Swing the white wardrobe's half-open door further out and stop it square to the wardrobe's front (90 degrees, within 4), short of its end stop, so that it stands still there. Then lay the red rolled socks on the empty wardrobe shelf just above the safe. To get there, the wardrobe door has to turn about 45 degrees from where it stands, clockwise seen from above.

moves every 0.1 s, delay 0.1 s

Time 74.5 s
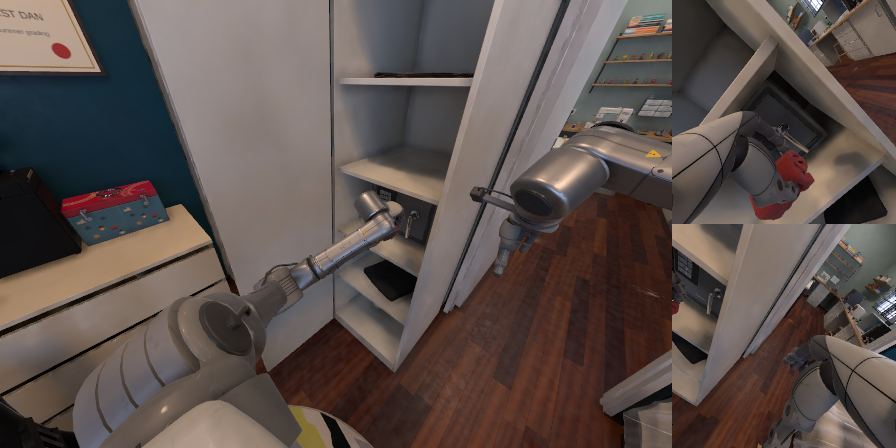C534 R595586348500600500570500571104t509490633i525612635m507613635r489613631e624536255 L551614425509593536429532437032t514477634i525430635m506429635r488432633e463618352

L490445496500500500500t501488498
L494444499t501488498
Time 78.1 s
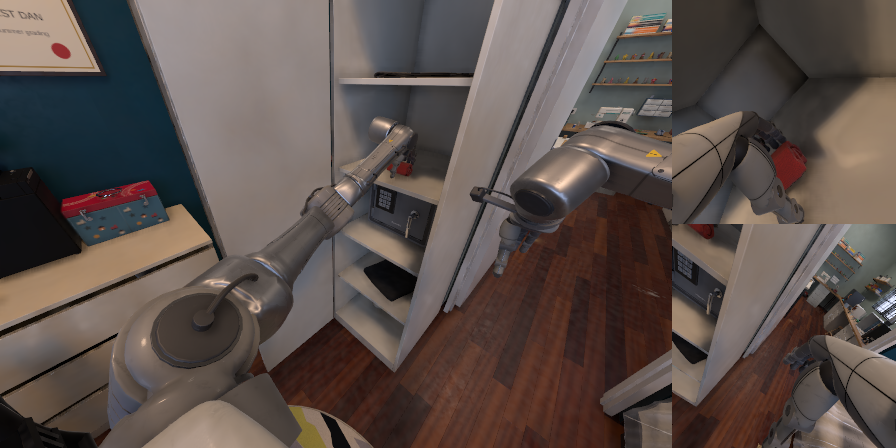C534 R595586348500600500570500571104t509490633i525612635m507613635r489613631e624536255 L566577467512593534429532437090t510502634i525396635m506396636r488396631e496571367

hold
L499500498
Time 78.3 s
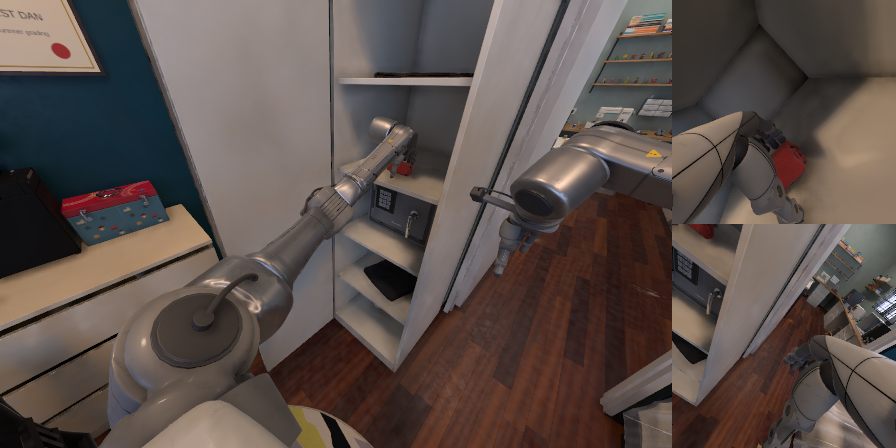C534 R595586348500600500570500571104t509490633i525612635m507613635r489613631e624536255 L566577467512593534429532437090t510502634i525396635m506396636r488396631e496571367

hold
L499499498
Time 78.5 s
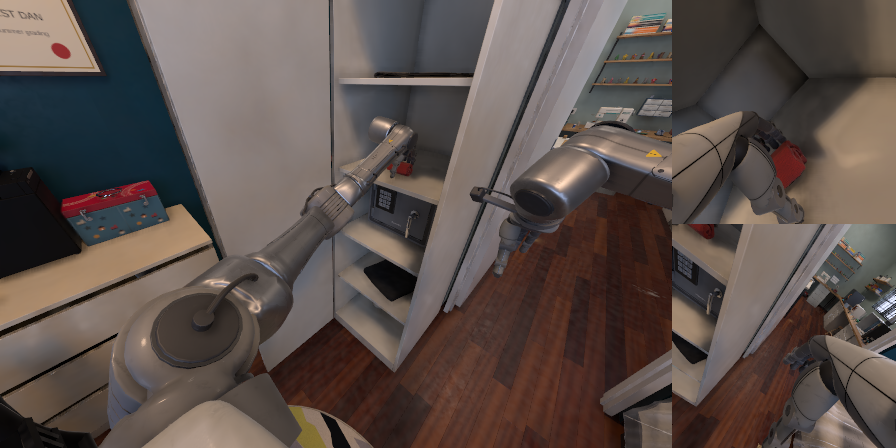C534 R595586348500600500570500571104t509490633i525612635m507613635r489613631e624536255 L566577467512593534429532437090t510502634i525396635m506396636r488396631e496571367

L499492496
L499482492
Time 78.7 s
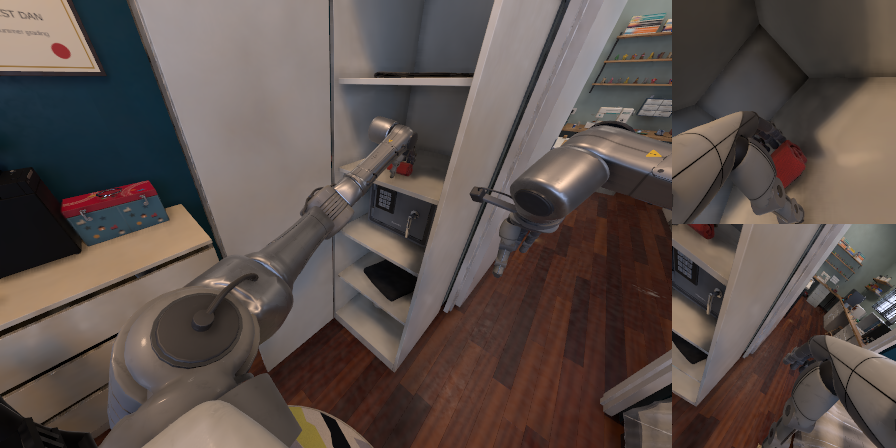C534 R595586348500600500570500571104t509490633i525612635m507613635r489613631e624536255 L565577467512593534429531437090t510502634i525396635m506396636r488396631e496570367

L494473483500500499500
L486468473
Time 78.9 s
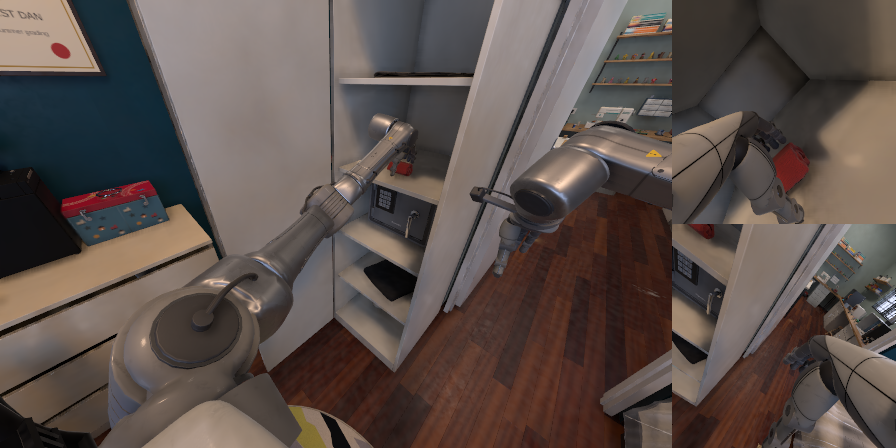C534 R595586348500600500570500571104t509490633i525612635m507613635r489613631e624536255 L565572465512593534429532437090t510502634i525396635m506396636r488396631e494570367

L476472465499500500500
L469479460
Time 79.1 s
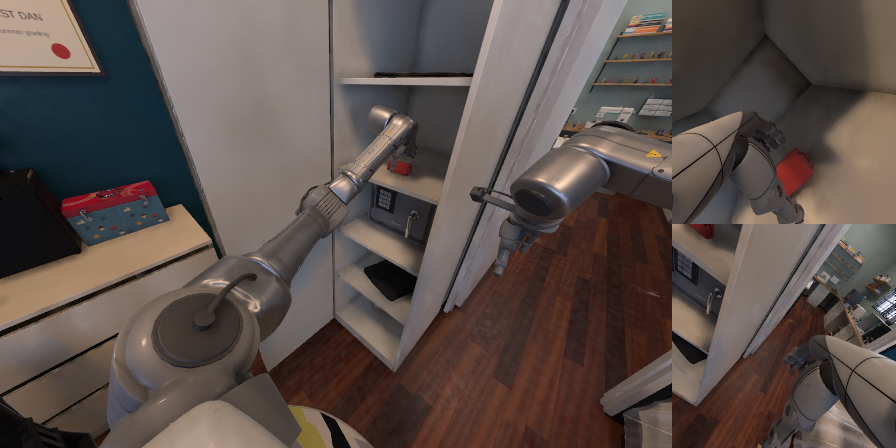C534 R595586348500600500570500571104t509490633i525612635m507613635r489613631e624536255 L562565460512593534429533437090t510502634i525396635m506396636r488396631e488573369

L466487457
L464493457
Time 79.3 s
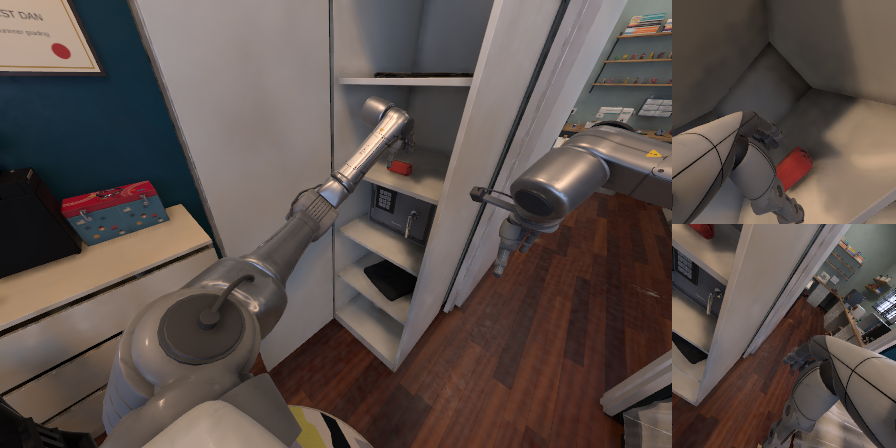C534 R595586348500600500570500571104t509490633i525612635m507613635r489613631e624536255 L555561451512593534430533437090t510502634i525396635m506396636r488396631e481578369

L465497458
L467499461
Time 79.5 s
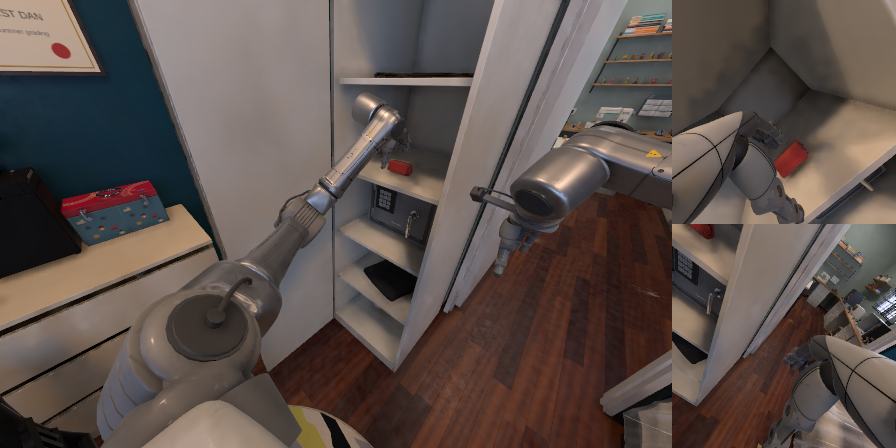C534 R595586348500600500570500571104t509490633i525612635m507613635r489613631e624536255 L548560443513593535430533437090t510502634i525396635m506396636r488396631e473583368

L472500468
L479502476
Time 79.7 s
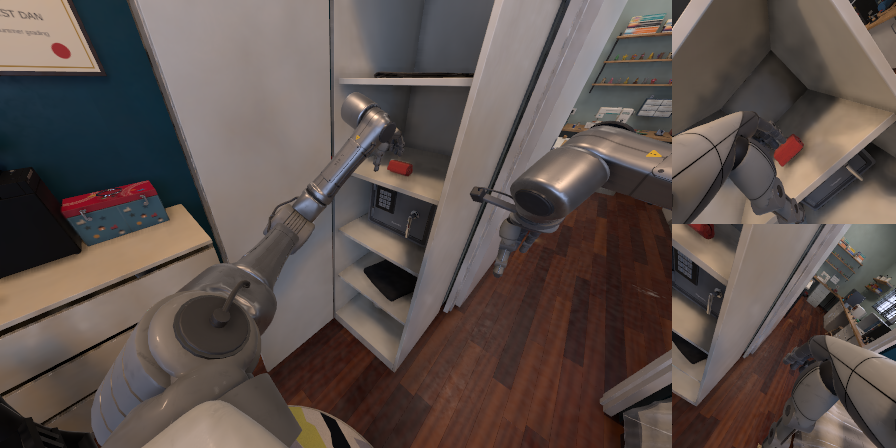C534 R595586348500600500570500571104t509490633i525612635m507613635r489613631e624536255 L541560435513593535430533437090t510502634i525396635m506396636r488396631e468586368

L489502486
hold
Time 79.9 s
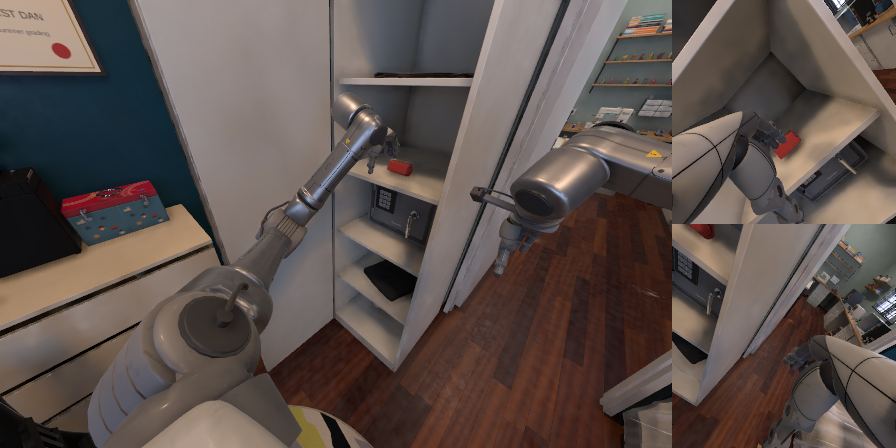C534 R595586348500600500570500571104t509490633i525612635m507613635r489613631e624536255 L538560431513593534430533437090t510502634i525396635m506396636r488396631e465588367

hold
L500500498
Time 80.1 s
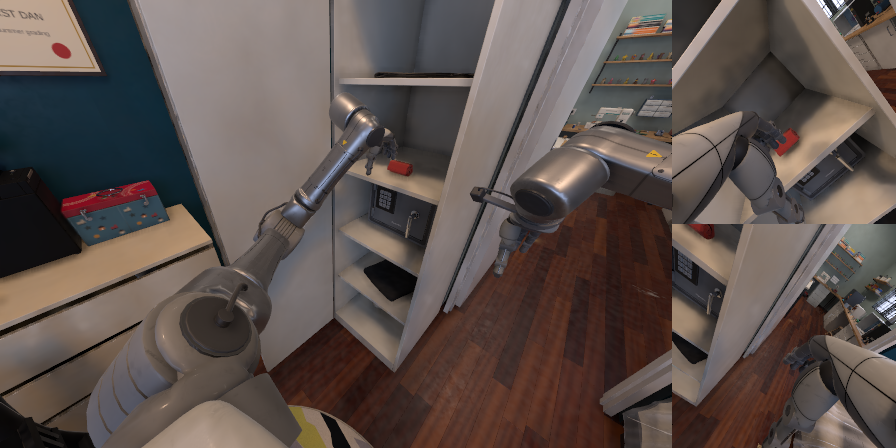C534 R595586348500600500570500571104t509490633i525612635m507613635r489613631e624536255 L537560431512593534429532437090t510502634i525396635m506396636r488396631e465588367

hold
hold
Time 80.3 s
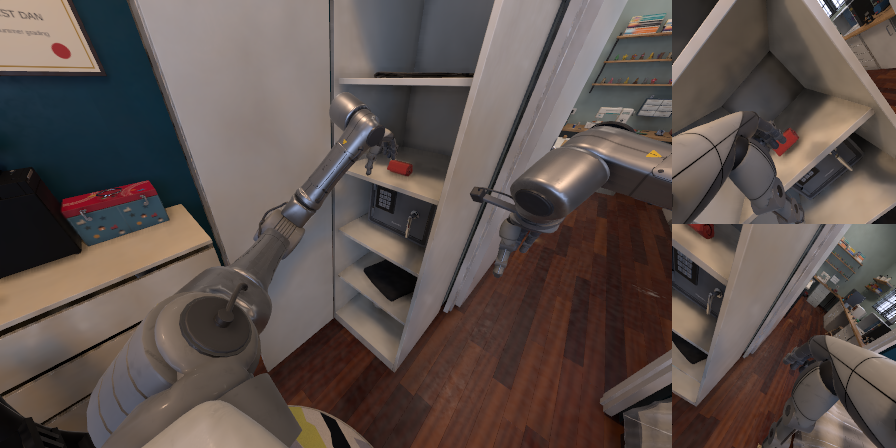C534 R595586348500600500570500571104t509490633i525612635m507613635r489613631e624536255 L537560431512594533429532437090t510502634i525396635m506396636r488396631e465587367

hold
L501501498
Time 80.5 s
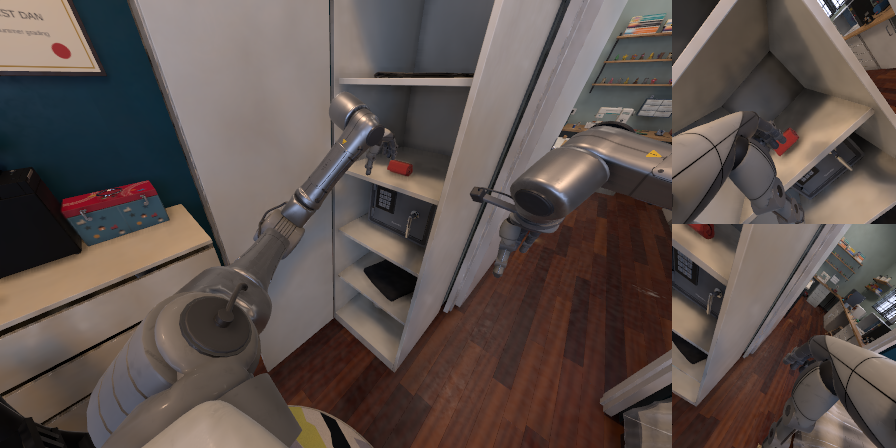C534 R595586348500600500570500571104t509490633i525612635m507613635r489613631e624536255 L537560431512594533429532437090t510502634i525396635m506396636r488396631e465587367

hold
hold
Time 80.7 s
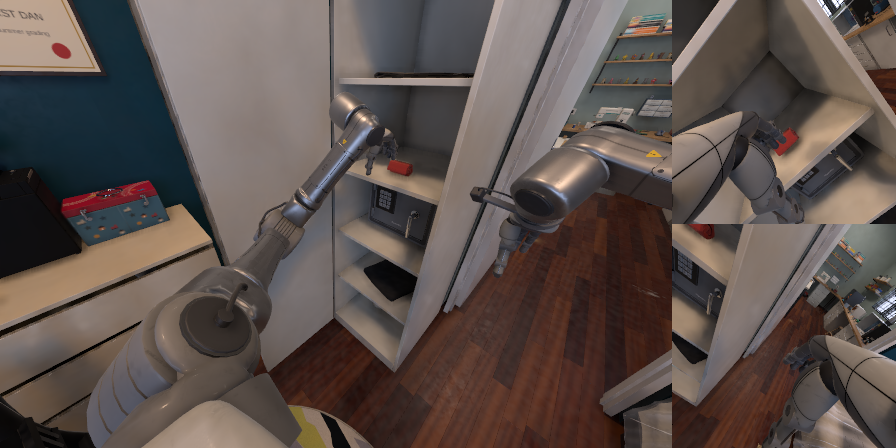C534 R595586348500600500570500571104t509490633i525612635m507613635r489613631e624536255 L538560431512594533429531437090t510502634i525396635m506396636r488396631e465587367

hold
hold
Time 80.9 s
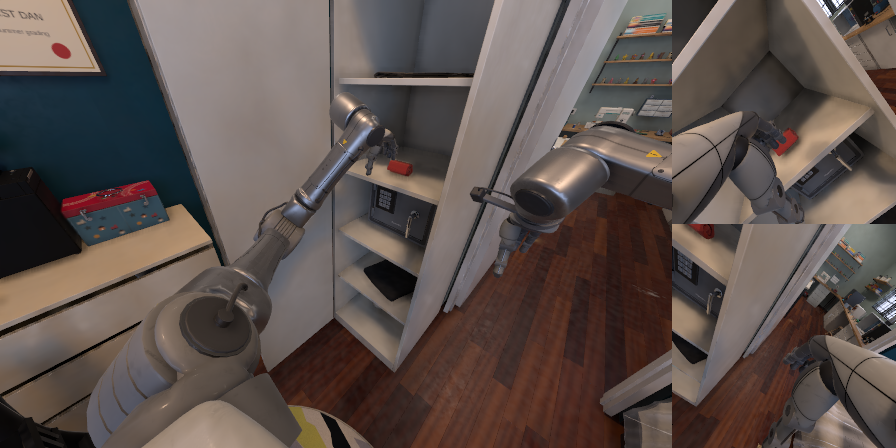C534 R595586348500600500570500571104t509490633i525612635m507613635r489613631e624536255 L538560431512594533429531437090t510502634i525396635m506396636r488396631e465587367

hold
hold
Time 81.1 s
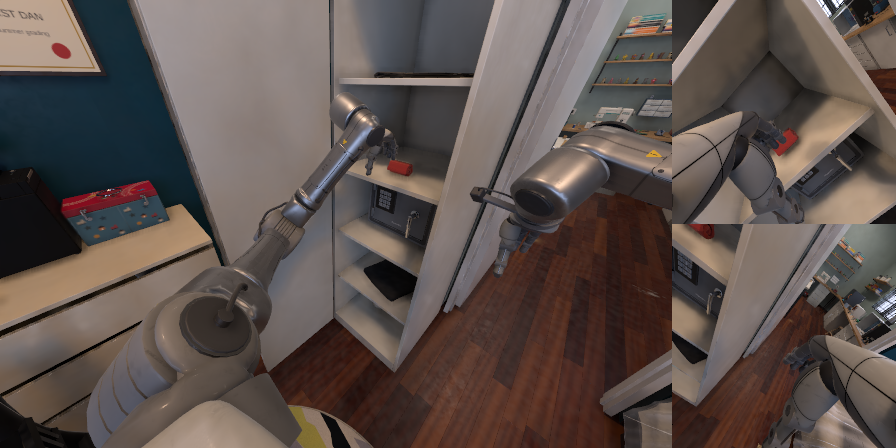C534 R595586348500600500570500571104t509490633i525612635m507613635r489613631e624536255 L538560431512594533429531437090t510502634i525396635m506396636r488396631e465587367

hold
hold
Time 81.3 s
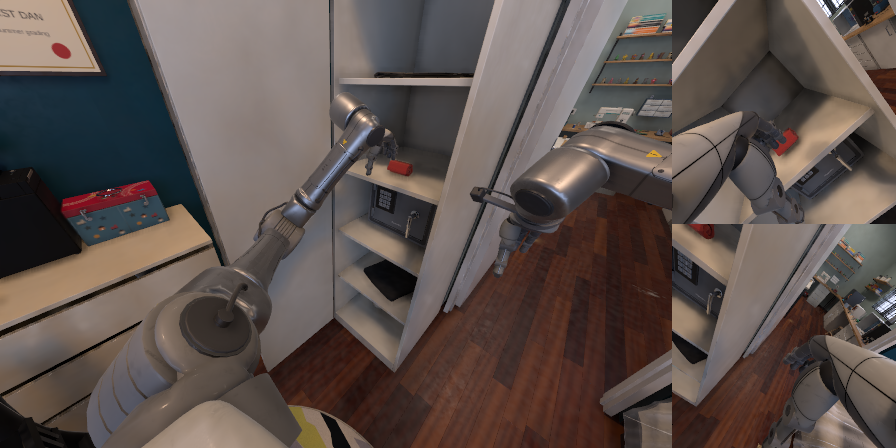C534 R595586348500600500570500571104t509490633i525612635m507613635r489613631e624536255 L538560431512594533429531437090t510502634i525396635m506396636r488396631e465587367

hold
hold
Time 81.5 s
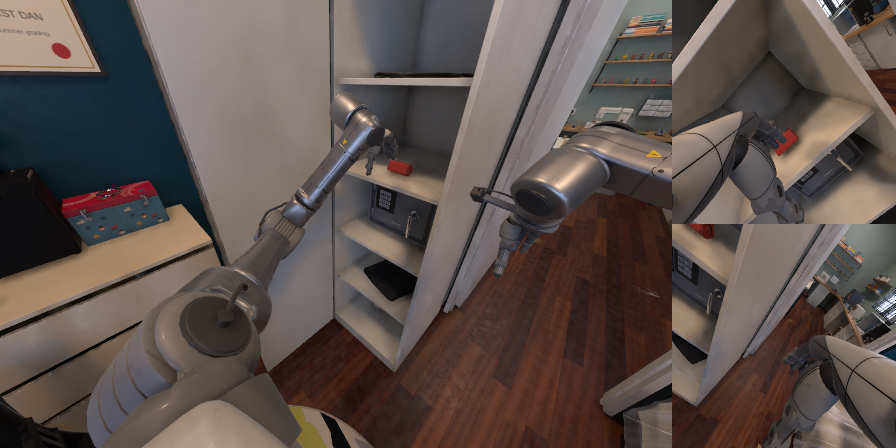C534 R595586348500600500570500571104t509490633i525612635m507613635r489613631e624536255 L538560431512594533429531437090t510502634i525396635m506396636r488396631e465587367

done
